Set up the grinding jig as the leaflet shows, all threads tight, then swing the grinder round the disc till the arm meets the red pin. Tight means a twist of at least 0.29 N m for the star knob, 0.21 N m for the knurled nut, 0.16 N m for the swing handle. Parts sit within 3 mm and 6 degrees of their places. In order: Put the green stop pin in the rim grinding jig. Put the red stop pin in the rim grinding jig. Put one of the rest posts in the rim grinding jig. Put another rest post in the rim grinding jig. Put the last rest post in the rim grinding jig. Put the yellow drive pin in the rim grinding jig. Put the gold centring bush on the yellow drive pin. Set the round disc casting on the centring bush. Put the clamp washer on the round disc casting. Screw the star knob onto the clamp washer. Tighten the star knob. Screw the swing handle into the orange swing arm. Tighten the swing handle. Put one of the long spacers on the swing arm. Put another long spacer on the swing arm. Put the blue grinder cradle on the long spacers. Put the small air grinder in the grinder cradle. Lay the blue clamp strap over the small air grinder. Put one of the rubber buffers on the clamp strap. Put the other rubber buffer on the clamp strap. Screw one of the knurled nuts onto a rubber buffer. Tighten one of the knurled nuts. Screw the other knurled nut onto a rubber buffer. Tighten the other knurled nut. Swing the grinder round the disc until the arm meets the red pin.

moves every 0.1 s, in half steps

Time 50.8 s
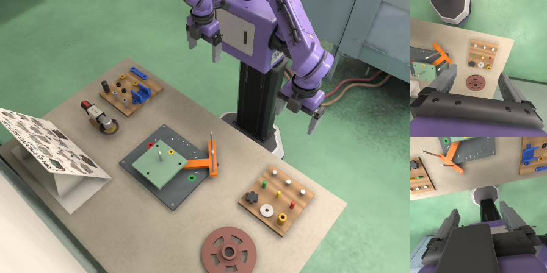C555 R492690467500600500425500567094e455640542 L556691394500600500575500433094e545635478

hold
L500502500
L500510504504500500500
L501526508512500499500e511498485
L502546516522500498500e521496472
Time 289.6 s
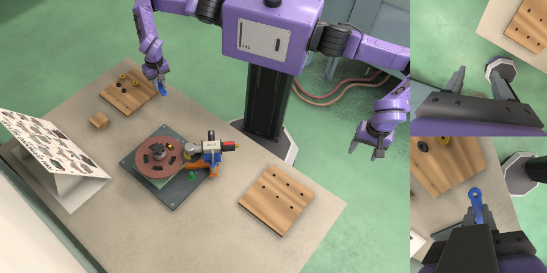C555 R445755489499600501586501551021e430708574 L618738395500600500409500543059e671702456

R588448377498526498500
R590450375498526498500
R592450372498526496500
R594452370496524496500
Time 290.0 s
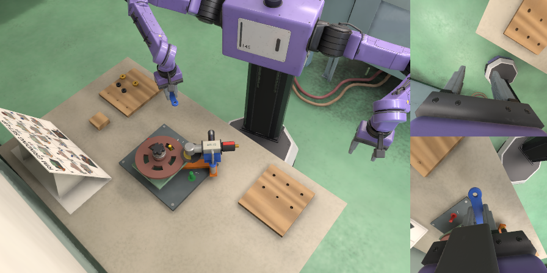C555 R460747469499600502593501537021e427680547 L618738395500600500410500543059e671702456

R594454370496524496500e538442352
R594454370496524498500
R594456370498524498500
R594456370498524498500
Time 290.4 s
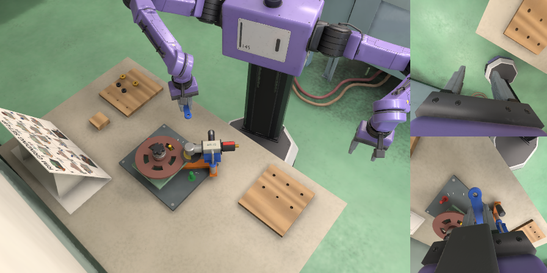C555 R475739447499600501597501524021e435670522 L618738395500600500410500543059e671702456

R594458370498524498500
R592462372496524498500
R587466379496524498500
R574476398496520498500
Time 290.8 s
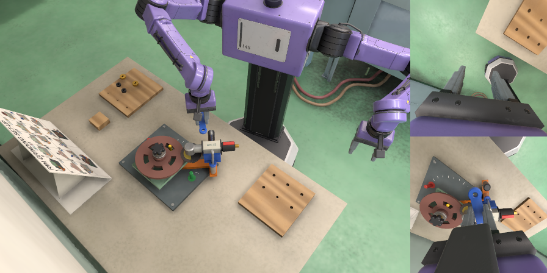C555 R490733426499600501600501510021e449668501 L618738394500600500409500543059e671702456

R559486420498516498500
R537496448498510498500
R519502468
hold
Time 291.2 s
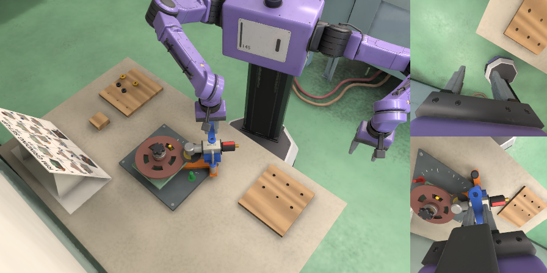C555 R496732418500600501600500504021e458669492 L618738394500600500409500543059e671702456

hold
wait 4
R500500500
hold
hold
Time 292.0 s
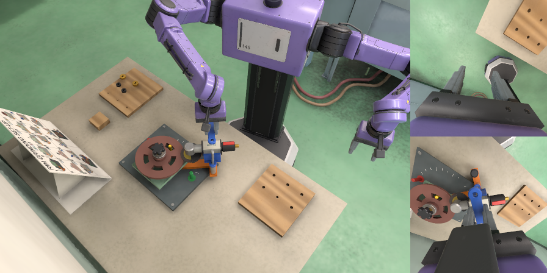C555 R496733417500600500600500504021e458669492 L618738395500600500409500543059e671702456

R501508488500502500500
R500518476
R501532472
R499536474
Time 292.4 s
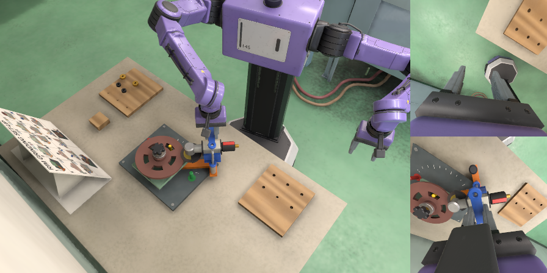C555 R497736414500600501600500503021e460671489 L618738395500600500409500543059e671702456

R500532484
R499524494
R500522500
R500524502
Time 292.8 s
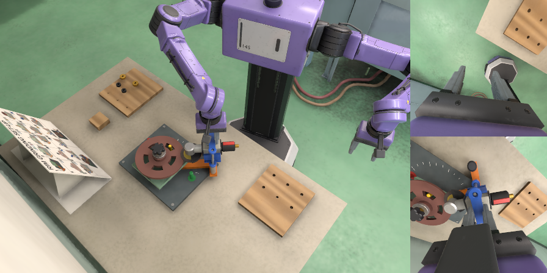C555 R497741412500600500600500503021e461674487 L618738395500600500409500543059e671702456

R500528500
R500528500
R500524500
R500518500
